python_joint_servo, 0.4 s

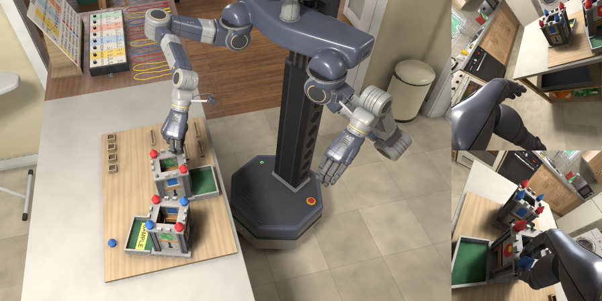R joints 32 103 -94 101 71 -56 47, 523 -36 197, 8 -3 -100, 86 51 5, 14, tips 16 32 124, 24 62 125, 6 61 125, -10 43 56, -22 42 51. L joints -78 -66 147 121 90 -113 5, 275 411 279, 0 0 -100, -100 0 0, 96, tips 15 12 123, 21 -106 124, 4 -106 125, -13 -107 122, -28 -104 102. Torso joints 544. Base. Camera 970 745 1219, -41 -49 -77, -74 67 -3
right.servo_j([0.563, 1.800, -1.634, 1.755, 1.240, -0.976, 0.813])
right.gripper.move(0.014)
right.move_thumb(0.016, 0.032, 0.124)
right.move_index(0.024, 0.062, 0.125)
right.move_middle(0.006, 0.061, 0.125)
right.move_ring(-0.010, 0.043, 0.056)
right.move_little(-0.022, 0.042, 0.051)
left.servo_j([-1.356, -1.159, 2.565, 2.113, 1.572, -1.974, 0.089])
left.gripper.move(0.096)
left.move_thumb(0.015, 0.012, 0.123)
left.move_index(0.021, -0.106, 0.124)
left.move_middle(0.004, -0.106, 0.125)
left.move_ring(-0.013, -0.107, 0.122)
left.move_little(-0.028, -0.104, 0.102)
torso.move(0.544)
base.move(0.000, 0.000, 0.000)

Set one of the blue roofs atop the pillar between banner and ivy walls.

right.servo_j([0.560, 1.795, -1.646, 1.763, 1.212, -0.974, 0.830])
right.gripper.move(0.000)
right.move_thumb(0.015, 0.039, 0.122)
right.move_index(0.023, 0.059, 0.124)
right.move_middle(0.006, 0.057, 0.124)
right.move_ring(-0.010, 0.044, 0.056)
right.move_little(-0.021, 0.041, 0.051)
